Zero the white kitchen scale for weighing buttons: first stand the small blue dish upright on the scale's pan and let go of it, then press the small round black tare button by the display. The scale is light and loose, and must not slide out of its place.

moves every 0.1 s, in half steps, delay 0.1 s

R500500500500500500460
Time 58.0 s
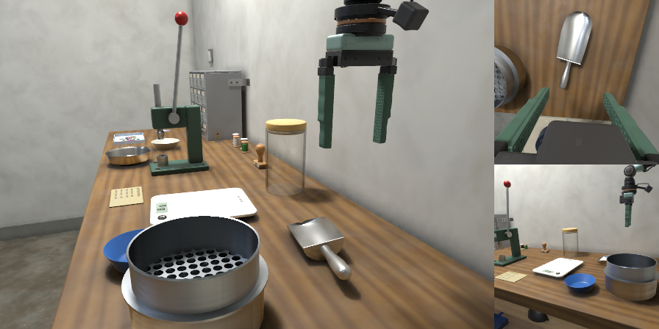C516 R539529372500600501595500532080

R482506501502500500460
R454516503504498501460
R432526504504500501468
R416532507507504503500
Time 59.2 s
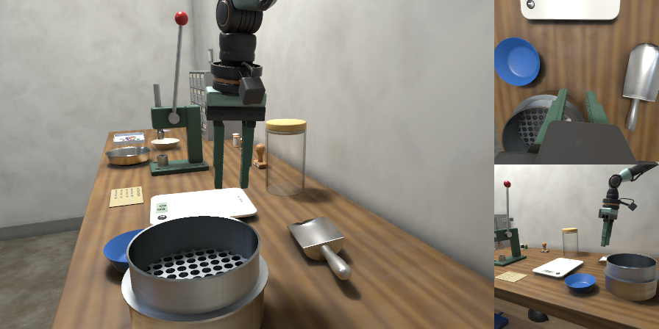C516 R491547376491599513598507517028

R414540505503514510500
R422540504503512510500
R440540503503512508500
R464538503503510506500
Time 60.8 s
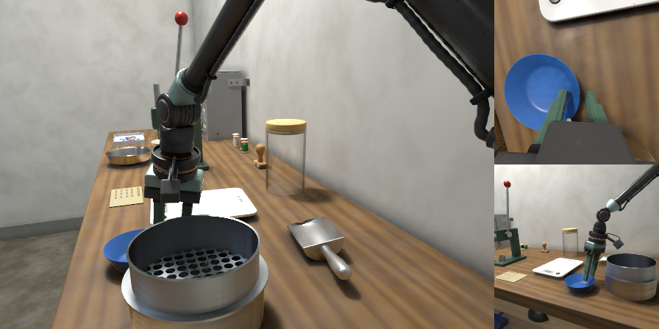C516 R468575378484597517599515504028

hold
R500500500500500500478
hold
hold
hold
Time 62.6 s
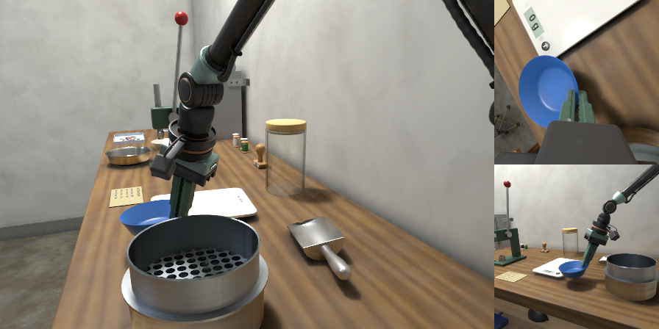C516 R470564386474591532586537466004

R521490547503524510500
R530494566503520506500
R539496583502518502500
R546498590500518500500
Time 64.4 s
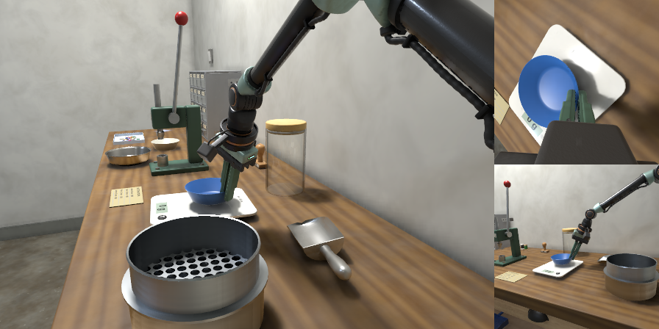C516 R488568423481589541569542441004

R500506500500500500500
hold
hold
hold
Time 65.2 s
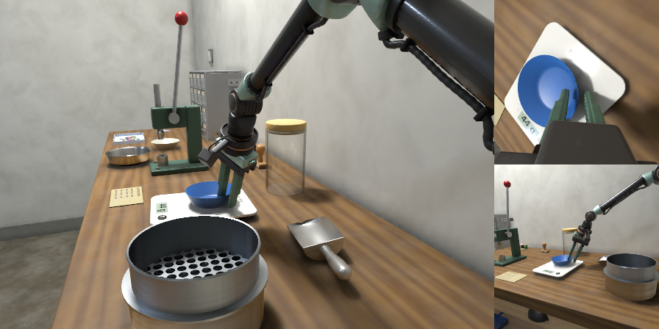C516 R488570423481589541570542441022

hold
R504476489
R499454478498498498500
R464460475493492497500
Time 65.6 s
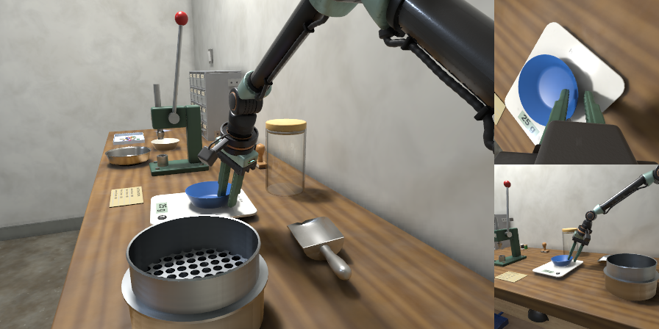C516 R488568422481589541569542441022

R425480475489484494478
R405494474487482492500
R403500474487482492500
R410504477489484492500
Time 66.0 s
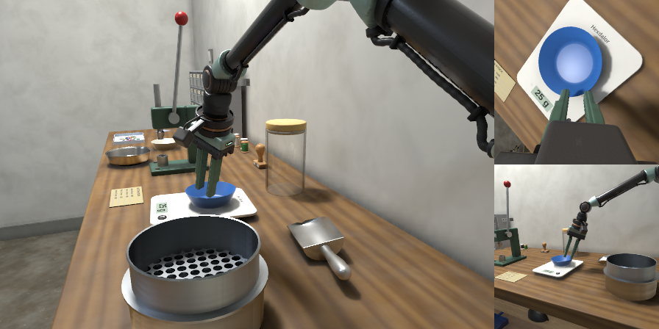C516 R475562416481593532577535446008

R422508482491486493500
R441512485493490495500
R462516490495494497500
R481510495
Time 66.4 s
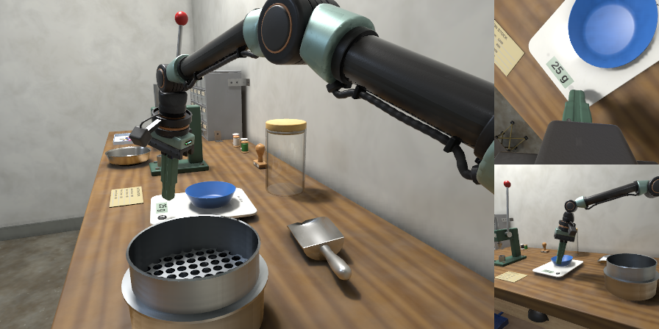C516 R458564412483596523584526452000

R492504499
hold
hold
R498512500
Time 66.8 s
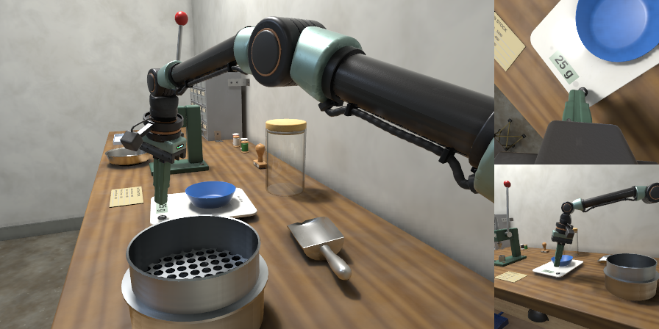C516 R456566411484596522584525452000

R496524499
R496528499
R498524500
R500520500
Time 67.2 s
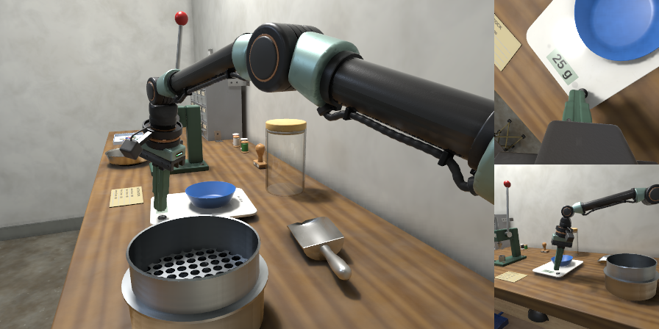C516 R455570411484596522584525452000

R502518500
R500512500
R500510500
R500510500
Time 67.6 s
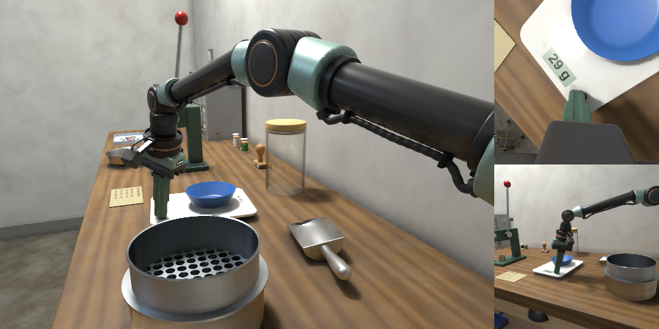C516 R455573411483596522584525453000

hold
hold
R502488500
R502464498500500500540
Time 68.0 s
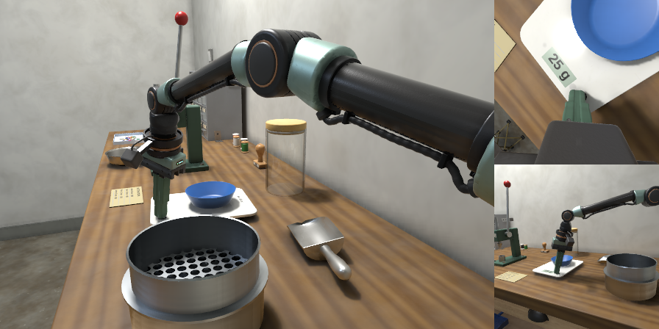C516 R455573411483596522584525452000

R503442495500500500540
R507428491500500500540
R510424486500500500540
R514426484500500500540
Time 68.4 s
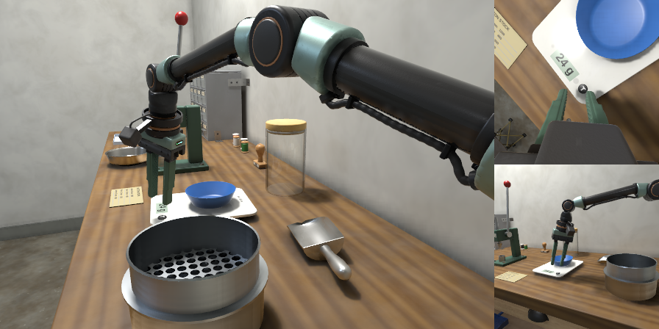C516 R456562410483596522584525453039

R515434479500500500528
R515442479
R513458482
R510472488
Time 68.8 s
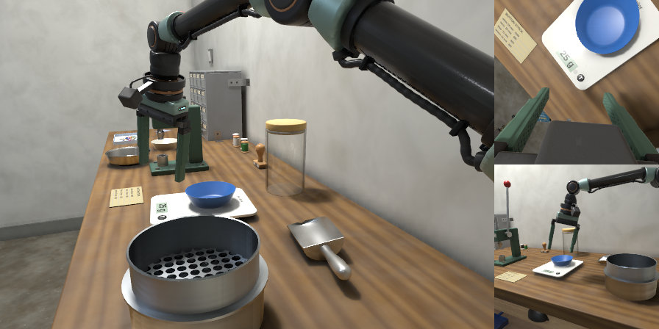C516 R459547406483596522584526453080

R505486493
R502496498
hold
hold
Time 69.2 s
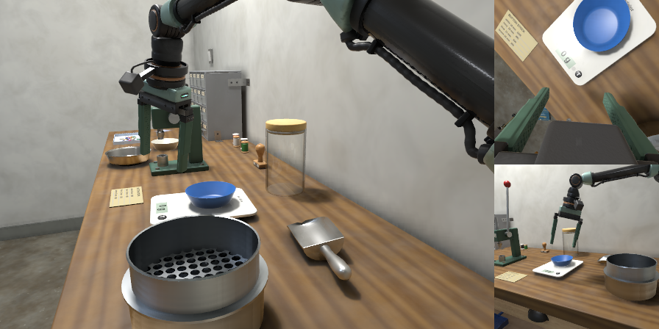C516 R461543404483596522584525453080

hold
hold
hold
hold
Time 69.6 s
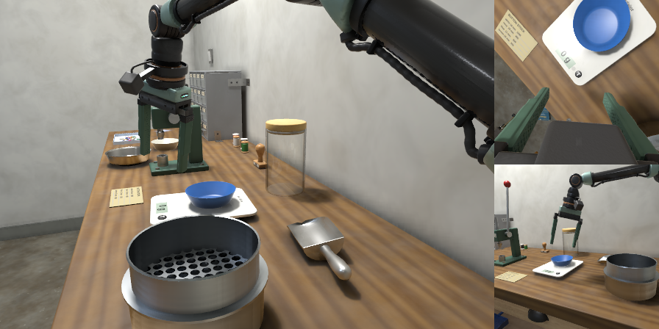C516 R461543404483596522584525453080

hold
hold
hold
hold
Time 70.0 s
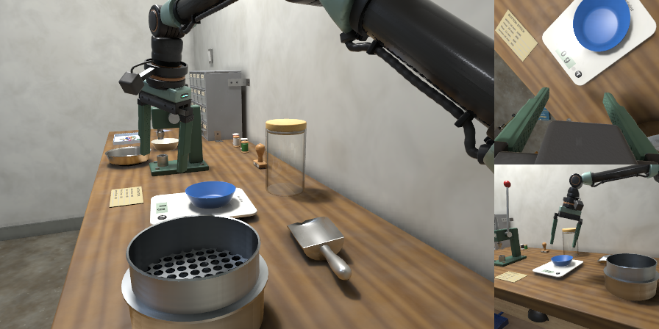C516 R461543404483596522584525453080

done
